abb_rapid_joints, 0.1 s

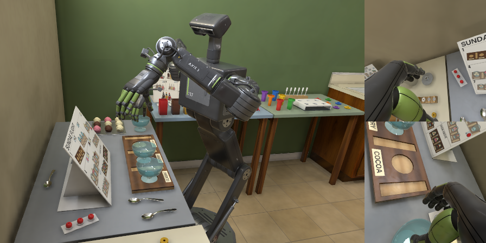R joints 66 133 -111 136 91 -23 -32, 150 -411 107, -10 -4 -99, 92 38 -11, 61, tips 15 8 125, 21 84 125, 4 84 125, -13 86 121, -28 87 109. L joints 97 38 -66 97 68 -96 52, 541 167 405, 0 0 -100, -100 0 0, 96, tips 15 12 123, 21 -106 124, 4 -106 125, -13 -107 122, -28 -104 102. Torso joints 467. Base. Camera 989 891 722, -62 -69 -38, -76 64 8
T_ROB_R: MoveAbsJ [65.9,132.8,-111.5,136.5,91.2,-22.7,-32.0], vmax, fine, tool0;
T_ROB_R: g_MoveTo 61.3;
T_ROB_R: Set_thumb [15.0,7.9,124.6];
T_ROB_R: Set_index [20.6,84.5,125.4];
T_ROB_R: Set_middle [4.0,83.8,125.0];
T_ROB_R: Set_ring [-12.6,85.8,121.3];
T_ROB_R: Set_little [-27.8,87.2,108.9];
T_ROB_L: MoveAbsJ [97.2,38.5,-66.4,96.8,67.6,-96.3,52.3], vmax, fine, tool0;
T_ROB_L: g_MoveTo 96.0;
T_ROB_L: Set_thumb [15.1,12.0,123.1];
T_ROB_L: Set_index [21.1,-105.6,124.2];
T_ROB_L: Set_middle [4.0,-106.2,125.3];
T_ROB_L: Set_ring [-12.5,-106.9,121.5];
T_ROB_L: Set_little [-28.1,-104.4,102.2];
Set_torso [466.9];
Set_base [0.0,0.0,0.0];

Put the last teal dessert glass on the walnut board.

T_ROB_R: MoveAbsJ [66.5,135.4,-112.6,135.1,96.0,-22.9,-37.1], vmax, fine, tool0;
T_ROB_R: g_MoveTo 62.4;
T_ROB_R: Set_thumb [15.5,3.6,124.6];
T_ROB_R: Set_index [20.6,92.6,123.4];
T_ROB_R: Set_middle [4.0,95.1,123.0];
T_ROB_R: Set_ring [-12.6,95.8,120.3];
T_ROB_R: Set_little [-28.3,97.2,105.4];
T_ROB_L: MoveAbsJ [97.2,38.5,-66.4,96.9,67.6,-96.4,52.3], vmax, fine, tool0;
